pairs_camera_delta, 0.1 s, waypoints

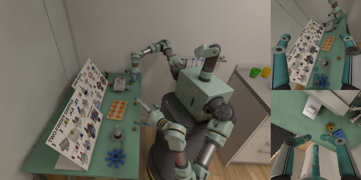R -6 -97 1445, -3 78 62, 4 -62 78, 30, tips 0 -23 147, 20 11 146, -20 11 147. L 39 102 819, -53 -34 77, 84 -20 50, 142, tips 0 82 147, 71 -41 147, -71 -41 147. Base. Camera 1711, 3 -78 -62

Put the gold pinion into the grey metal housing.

R: position x=-31 y=-4 z=+35 rotation rx=+0.0 ry=+13.5 rz=+10.5 grip=-1 thumb thumb_x=+0 thumb_y=+0 thumb_z=+0 index index_x=+0 index_y=+0 index_z=+0 middle middle_x=+1 middle_y=+0 middle_z=+0 | L: position x=+0 y=+0 z=+0 rotation rx=+0.0 ry=+0.0 rz=+0.1
